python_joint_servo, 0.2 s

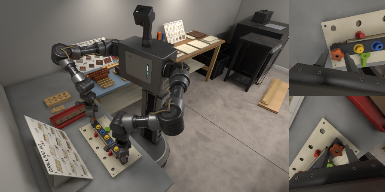R joints 101 15 -125 115 -56 -4 -128, 441 -144 87, 0 0 -100, -74 -68 0, 50. L joints 90 28 -108 99 -72 -3 126, 514 209 86, 0 0 -100, -57 -82 0, 50. Torso joints 788. Base. Camera 867 587 948, -63 -45 -63, -61 79 4
right.servo_j([1.757, 0.270, -2.190, 2.003, -0.984, -0.063, -2.229])
right.gripper.move(0.050)
left.servo_j([1.575, 0.483, -1.888, 1.731, -1.258, -0.049, 2.201])
left.gripper.move(0.050)
torso.move(0.788)
base.move(0.000, 0.000, 0.000)

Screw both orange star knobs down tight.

right.servo_j([1.757, 0.271, -2.191, 2.005, -0.984, -0.064, -2.227])
right.gripper.move(0.010)
left.servo_j([1.574, 0.483, -1.889, 1.730, -1.257, -0.048, 2.199])
left.gripper.move(0.010)
